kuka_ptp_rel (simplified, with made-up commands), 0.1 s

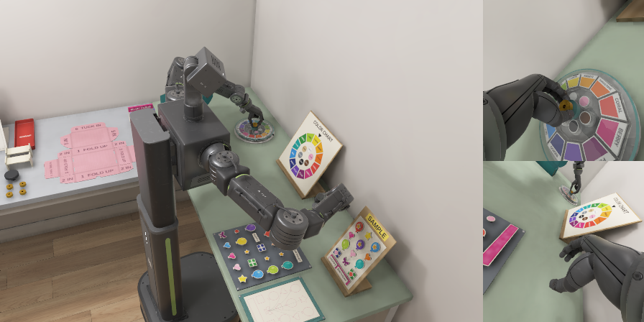R joints 92 85 -105 110 117 -54 -58, 418 -323 117, 0 0 -100, 35 94 0, 45, tips 12 11 105, 20 68 105, 5 68 105, -8 34 55, -18 33 50. L joints 90 73 -115 99 68 -30 27, 524 372 45, -2 0 -100, -98 21 2, 16, tips 13 -26 104, 20 -53 105, 6 -55 105, -8 -34 51, -17 -34 46. Torso joints 730. Base. Camera -395 -1153 1265, 38 67 -64, 89 -45 5

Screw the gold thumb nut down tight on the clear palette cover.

R: PTP_REL {A1 0.01, A2 -0.04, A3 0.00, A4 0.00, A5 -0.03, A6 0.00, A7 0.06}
L: PTP_REL {A1 -2.55, A2 -0.87, A3 3.28, A4 -3.49, A5 11.31, A6 -3.16, A7 -17.08}
L: GRIP(1.1)
L: SET_thumb({thumb_x -1.2, thumb_y 4.1, thumb_z 2.0})
L: SET_index({index_x 0.7, index_y -2.0, index_z 1.1})
L: SET_middle({middle_x 0.5, middle_y -1.0, middle_z 1.0})
